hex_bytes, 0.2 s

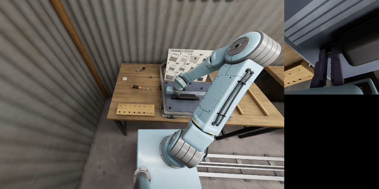R 260 647 431, 0 100 0, 94 1 -34, 8. Base. Head 0 55. Camera 742, 0 82 57, 100 0 0

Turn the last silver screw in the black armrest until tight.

7EA8008017F8806D88FFF800800800800800
